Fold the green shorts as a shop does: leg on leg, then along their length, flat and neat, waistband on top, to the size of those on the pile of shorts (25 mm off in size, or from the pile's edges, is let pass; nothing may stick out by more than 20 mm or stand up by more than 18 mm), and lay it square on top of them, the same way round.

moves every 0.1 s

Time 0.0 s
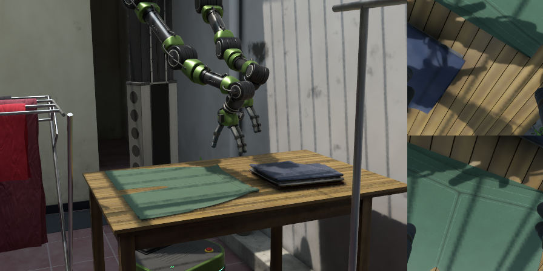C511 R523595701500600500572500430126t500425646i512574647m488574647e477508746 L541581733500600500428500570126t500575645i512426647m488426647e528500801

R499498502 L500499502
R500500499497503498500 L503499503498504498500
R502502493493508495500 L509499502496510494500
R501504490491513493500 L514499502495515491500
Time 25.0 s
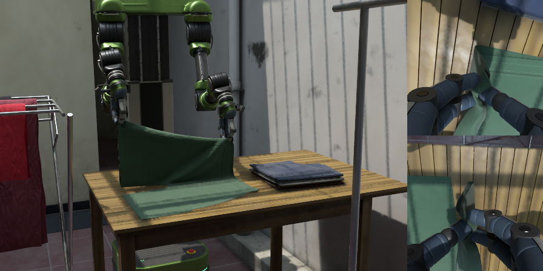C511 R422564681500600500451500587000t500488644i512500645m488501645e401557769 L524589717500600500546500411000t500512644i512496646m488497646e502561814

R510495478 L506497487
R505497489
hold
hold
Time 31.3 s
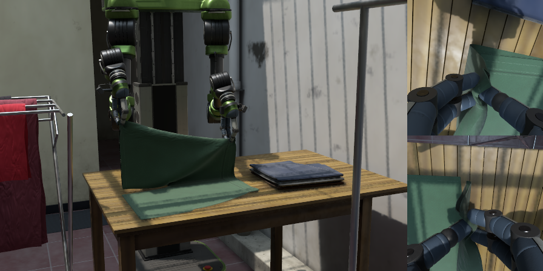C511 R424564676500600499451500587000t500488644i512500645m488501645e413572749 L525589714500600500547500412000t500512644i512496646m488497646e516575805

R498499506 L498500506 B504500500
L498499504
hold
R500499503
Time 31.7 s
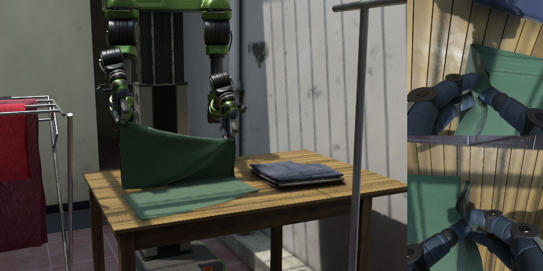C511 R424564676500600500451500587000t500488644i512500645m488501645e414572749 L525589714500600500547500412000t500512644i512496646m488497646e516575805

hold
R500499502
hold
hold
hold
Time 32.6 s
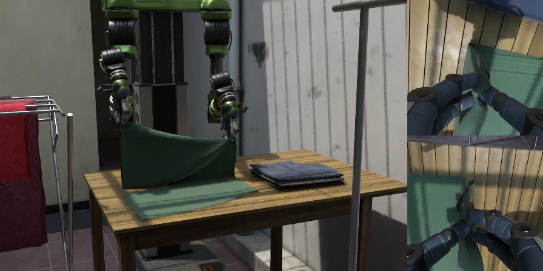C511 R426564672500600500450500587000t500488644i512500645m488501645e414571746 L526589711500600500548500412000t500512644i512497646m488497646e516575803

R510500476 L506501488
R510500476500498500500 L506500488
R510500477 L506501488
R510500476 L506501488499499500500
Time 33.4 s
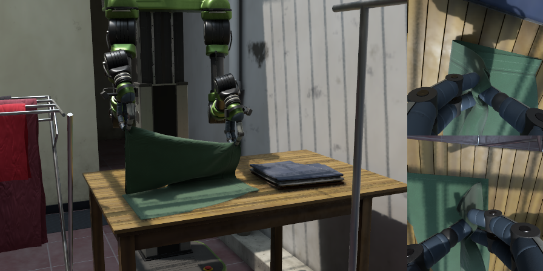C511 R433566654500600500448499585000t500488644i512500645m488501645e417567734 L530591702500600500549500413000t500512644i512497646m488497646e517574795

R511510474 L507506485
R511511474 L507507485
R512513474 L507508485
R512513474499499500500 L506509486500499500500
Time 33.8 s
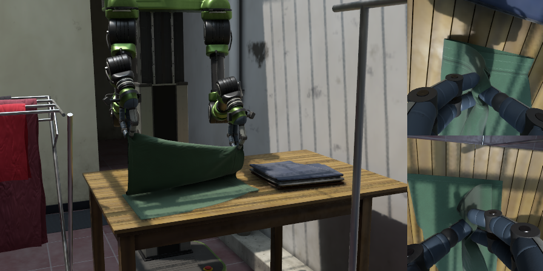C511 R436570644500600500447499585000t500488644i512500645m488501645e418565730 L532593696500600500549500413000t500512644i512497646m488497646e517573791

R511515475 L506509486
R510515475 L507509486
R510516476 L507509486
R510516477 L506510487
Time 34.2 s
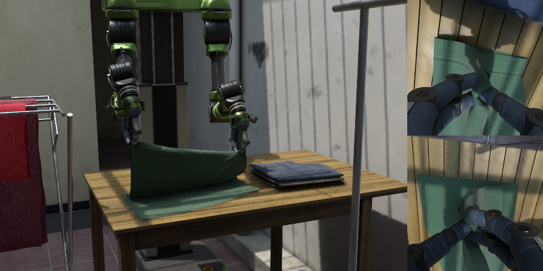C511 R440576635500600500447499585000t500488644i512500645m488501645e420562726 L534597691500600500549500413000t500512644i512497646m488497646e518572787

R510516479 L506509488
R509517480500499500500 L505510489
R508518481 L505510489
R508519481 L505511490
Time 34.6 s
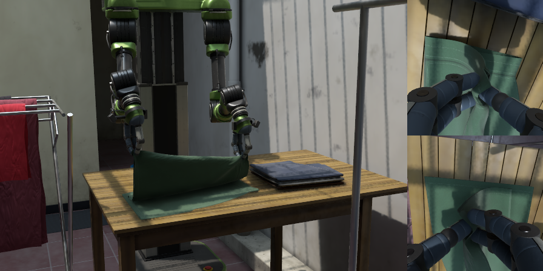C511 R443582628499600501446499584000t500488644i512500645m488501645e421560722 L536601686500600500549500413000t500512644i512497646m488497646e519571784

R508521482499499499500 L505511490
R508521483 L505512491
R507523484 L504512490
R507524484 L504512491
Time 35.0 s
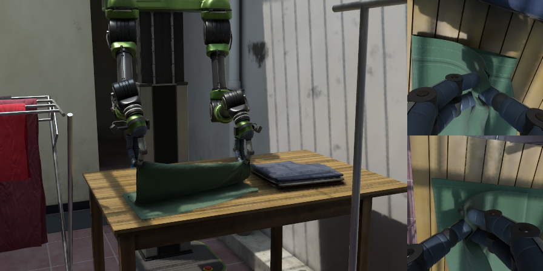C511 R446590622500600501445500584000t500488644i512500645m488501645e422558719 L537605683500600500549500413000t500512644i512497646m488497646e519570782

R507525484 L504512491
R506525485 L505513491
R506526485 L505514491
R506527486 L505514492
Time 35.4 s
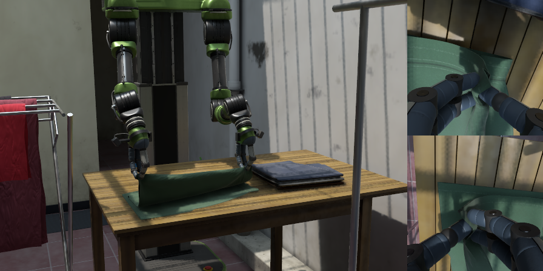C511 R448599616500600500445500584000t500488644i512500645m488501645e423555716 L538610679500600500549500413000t500512644i512497646m488497646e520569780

R506529486 L504514492
R506531487 L504515492
R506532487 L504516492
R505532489 L504516493
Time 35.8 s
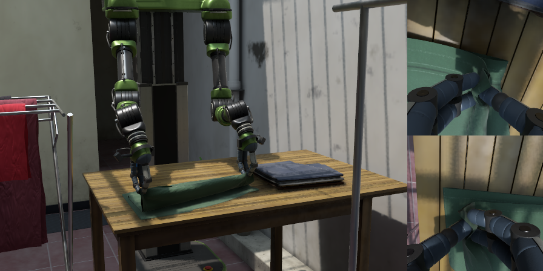C511 R450610611500600501445500584000t500488644i512500645m488501645e424552712 L540615676500600500549500413000t500512644i512497646m488497646e520568777

R503522492 L503511495
R502511497
hold
R500499502
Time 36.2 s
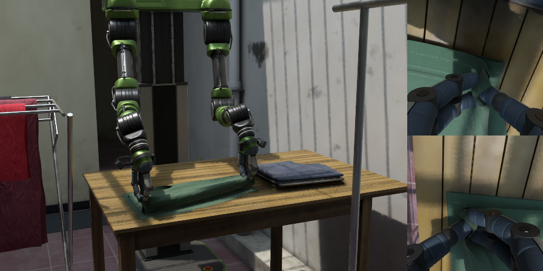C511 R450615609500600500445500584000t500488644i512500645m488501645e425549709 L540618675500600500549500413000t500512644i512497646m488497646e521567776

hold
hold
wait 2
R500499496500499501500 L501499500
R500499491 L502500499
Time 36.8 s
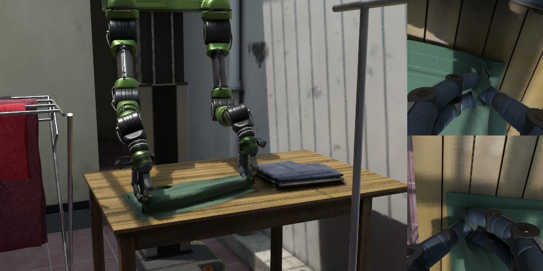C511 R450615609500600500445500584000t500488644i512500645m488501645e425549709 L540618675500600500549500413000t500512644i512497646m488497646e521567776

R500499487 L502501497
R500500486 L503501497
R499500487 L503501497
R499500489 L503500498
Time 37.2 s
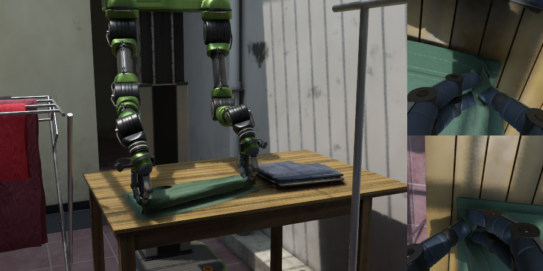C511 R450616604500600501444499583000t500488644i512500645m488501645e426543703 L541618673500600500549500413000t500512644i512497646m488497646e521567775

R498499490499500500500 L503500498
R498498490 L503500499
R498498491 L503501499
R498498492
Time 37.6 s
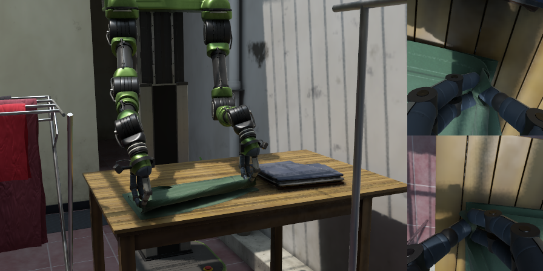C511 R450616601500600500444500583000t500488644i512500645m488501645e426536698 L541618672500600500549500413000t500512644i512497646m488497646e521566774

R498498493 L503500500
R498498494 L503500501500500500500
R498497496 L503500501
hold
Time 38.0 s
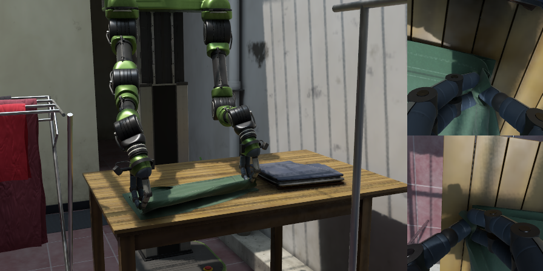C511 R451616599500600500444500583000t500488644i512500645m488501645e427528693 L542619671500600500549500413000t500512644i512497646m488497646e521566773

R497496500e501480488
R497496500
hold
hold
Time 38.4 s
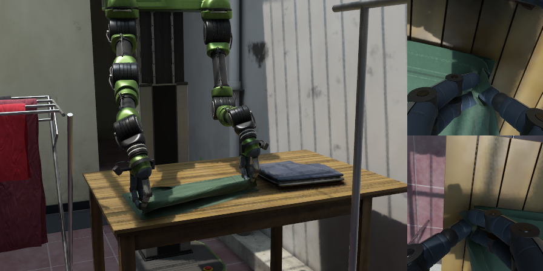C511 R451616598500600500444500583000t500488644i512500645m488502645e427523690 L542619671499600500549500413000t500512644i512497646m488497646e521566773

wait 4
L502500503
R497497502e499506502 L502500504
R496497503 L501500505 B502500500
R495497505 L501500506 B503500500
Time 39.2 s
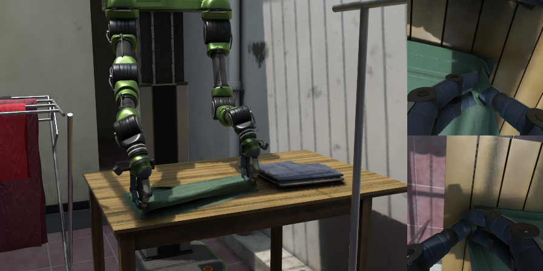C511 R451616598500600500444500583000t500488644i512500645m488502645e427525691 L542619671499600500549500413000t500512644i512497646m488497646e521566773

R495497506 L500500507 B505500500
R495498507 L500500508 B506500500
R494497508 L499500510 B507500500
R494497509 L499500511 B507500500
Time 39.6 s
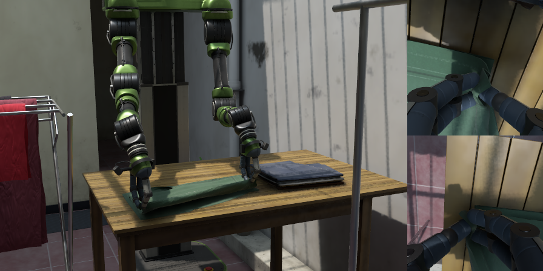C511 R451616598500600500444500583000t500488644i512500645m488502645e427535694 L542619671500600500549500413000t500512644i512497646m488497646e522567772

R493497510 L499500512 B508500500
R493497511 L498499514 B509500500
R493498511 L498500514 B509500500
R493498510 L498500514 B510500500
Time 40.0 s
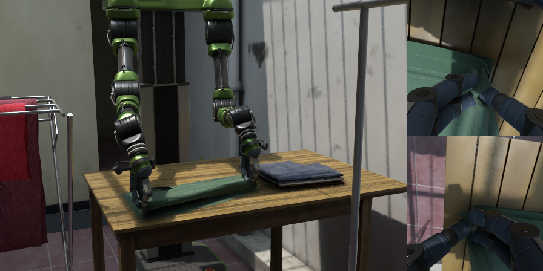C511 R451616598500600500444500583000t500488644i512500645m488502645e427542696 L542619671500600500549500413000t500512644i512497646m488497646e522568772

R493498511 L498500514 B510500500
R493498511 L497500514 B510500500
R493498511 L497500513 B509500500
R493498511 L498500514 B509500500
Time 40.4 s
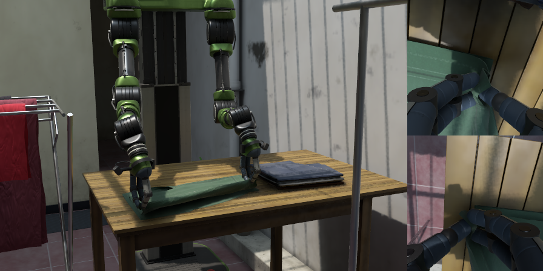C511 R451616598500600500444500583000t500488644i512500645m488501645e427547697 L542619671500600500549500413000t500512644i512497646m488497646e523570772

R493498510 L498499513 B508500500
R494498509 L499499512 B508500500
R494498508 L499500511 B507500500
R495497506 L499500510 B506500500
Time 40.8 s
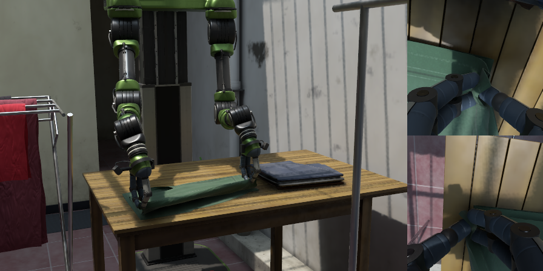C511 R451616598500600500444500583000t500488644i512500645m488501645e428551698 L542619671500600500549500413000t500512644i512497646m488497646e524571772

R496498505 L499500509 B505500500
R496498504 L500499508 B504500500
R496498503
hold
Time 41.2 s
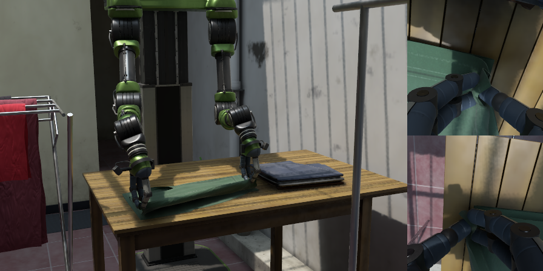C511 R451616598500600500444500583000t500488644i512500645m488502645e428552698 L542619671500600500549500413000t500512644i512497646m488497646e524571773

hold
hold
R498498500
hold
hold
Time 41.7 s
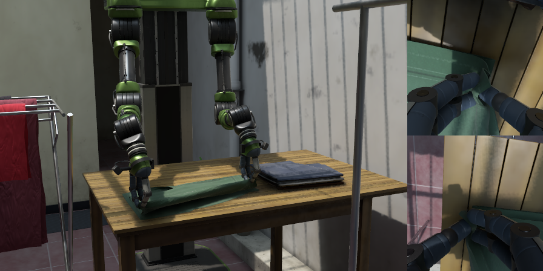C511 R450616598500600500444500583000t500488644i512500645m488501645e428553698 L542619671500600500549500413000t500512644i512497646m488497646e524571773

R500500501502500501500 L501500500505500502500
R500502501504500502500 L501501499511500504500
R501503500506500503500 L501502498515500505500
R500504499506501503500 L502502498515500505500
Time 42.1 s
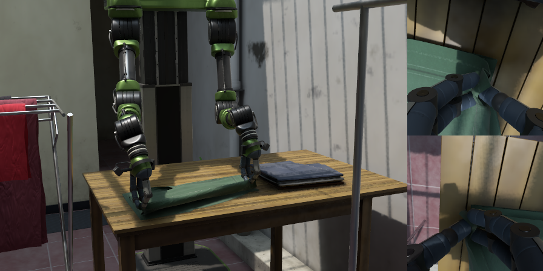C511 R451617599499600504444496583000t500488644i512500645m488501645e428550696 L541619671496600509549510413000t500512644i512496646m488497646e525569767

R500503500506501503500 L503502499515500505500
R499502501505501503500 L503501499514500506500
R499501501505500502500 L502501500513500505500
R499502501505500502500 L502502500512500505500
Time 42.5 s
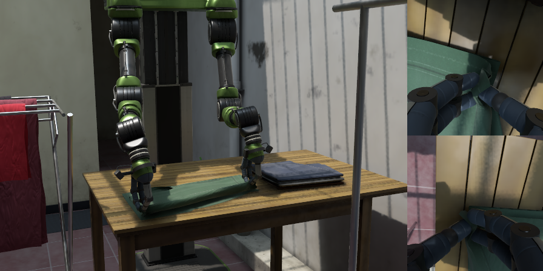C511 R451619599496599511445488582000t500488644i512500645m488501645e430546692 L542620670490596525548527416000t500511644i512496646m488497646e527565757

R499502500505500502500 L502502500512500504500
R499502501504501503500 L502502499511500504500
R499501501504501502500 L502501499510500504500
R499501501503501502500 L502501500509500504500
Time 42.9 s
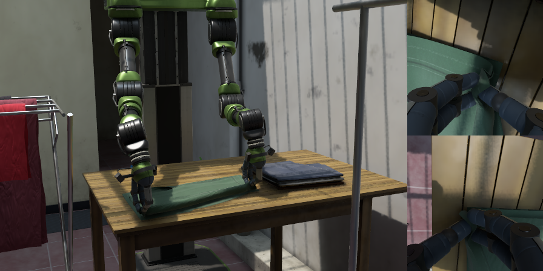C511 R451620599494598516445483582000t500488644i512500645m488501645e431540687 L542621669486592536546538420000t500511644i512496647m488497646e529560748

R499500501503500502500 L502501501508500504500
R500500501503500502500 L501501501508500503500
L501501501507500502500
R499499501502500501500 L501500501506500502500
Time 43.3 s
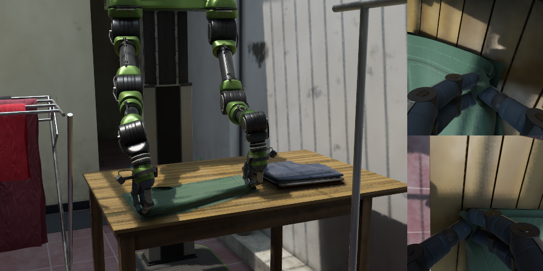C511 R451621598492597521445478581000t500488644i512500645m488501645e432534682 L542621669482587546544549425000t500511644i512496647m488497646e530555742

R499499502
L501500502503500501500
hold
R499497503500501500500
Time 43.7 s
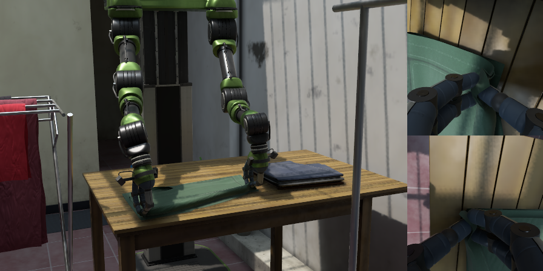C511 R451621598491597522445477581000t500488644i512500645m488501645e432530680 L542621669481585549544552427000t500511644i512496647m488497646e531553739

hold
hold
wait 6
L501499502i500520489
R499498502t500515492i500492494m500492494 Lt500485492i500511493m500509494
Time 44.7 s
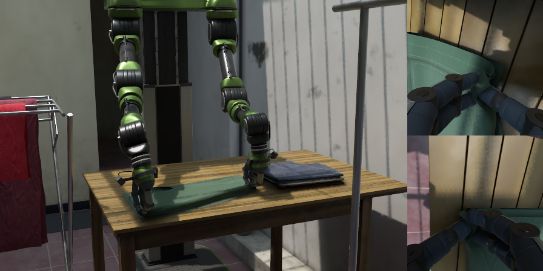C511 R451621598492597523446477581000t500488644i512500645m488501645e432529679 L542621669481585549544552427000t500511644i512496647m488497646e531553739

R499498502499500500500t500499499i500510500m500509500 L501499501499500500500t500501499i500493498m500492499
R499497501t500488502i500520501m500521502 L501499501t500513502i500481500m500481501
R499498502498500500500t500484503i500523502m500521502 L502499500t500516503i500479501m500479502
Rt500487502i500517501m500517501 L501499500498500499500t500514502m500484501
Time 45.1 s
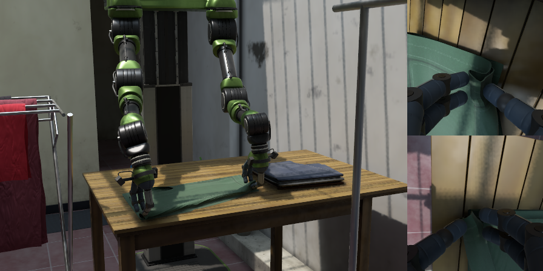C511 R451621597492597522446477581021t500479645i512517646m488518647e432529679 L542621668481585549544552427022t500521645i512481646m488481647e531553739

R500498503498500500500t500495500i500508500m500507500 L501499499t500506500i500493500m500493500
R501497502498500499500t500499500 L501499499498500499500t500501500i500499500m500499500
R501498501497500499500m500499500 L501498498498500499500
R501498501497500499500 L501498498497500499500
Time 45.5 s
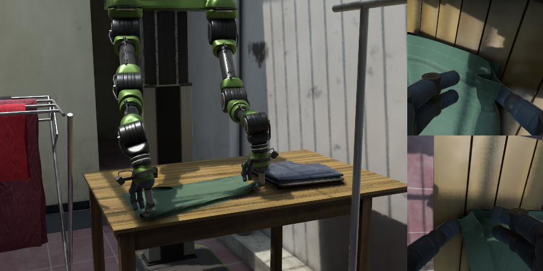C511 R451621597492598519446480582034t500474646i512525646m488525647e432533682 L543621667482586547544550425034t500526645i512475647m488475647e531553740

R501497500497500499500 L502497497496500499500
R501496500497500498500 L502497497496500499500
R501495499496500498500 L502496497496500499500
R501495499496500498500 L502495497496500498500
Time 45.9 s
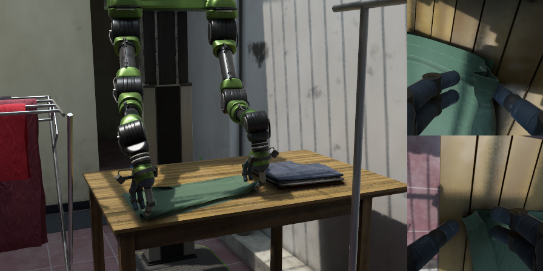C511 R452620596494599516445484582033t500474646i512525646m488524647e431537684 L543621666483589543545546423033t500526646i512475647m488475647e531554741

R501495500496500499500 L501495498495500498500
R501493500496500499500 L501494499495500498500
R501493501496500499500 L501493500494500498500
R501491500496500498500 L501491500493500497500
